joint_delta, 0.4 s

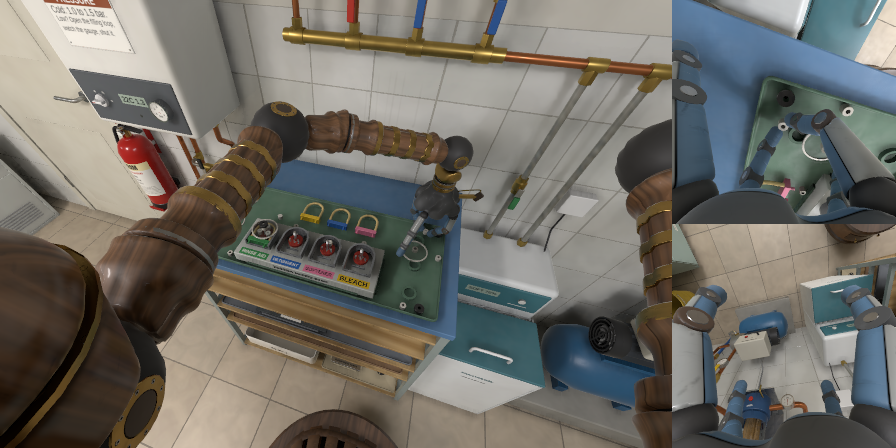R joints 1 96 83 96 -96 -96 -130, 517 -706 258, 0 0 -100, 84 54 0, 195, tips 0 -110 179, 109 0 179, 0 109 179, -109 0 179. L joints 10 89 -106 74 -86 74 -53, 745 -66 32, 0 0 -100, -46 -89 0, 12, tips 0 15 179, 137 0 166, 0 -17 179, -137 0 165. Torso joints 346. Base. Camera 114 22 708, 63 21 -75, 32 -95 0

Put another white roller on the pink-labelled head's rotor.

R499500500501500500500500m500500500 L558553527592524530469488t500497498i500500499m500506497r505500503 B500500500
